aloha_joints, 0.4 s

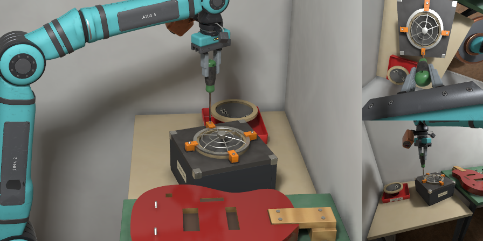R joints 15 5 79 0 95 -104, 683 -170 1098, 0 0 -100, -100 3 0, 31. Base. Camera -357 -1456 1814, 52 72 -47, 81 -59 -2
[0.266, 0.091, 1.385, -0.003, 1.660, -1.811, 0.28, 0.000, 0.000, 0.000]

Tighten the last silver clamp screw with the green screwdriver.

[0.269, 0.094, 1.388, -0.001, 1.662, -0.868, 0.20, 0.000, 0.000, 0.000]
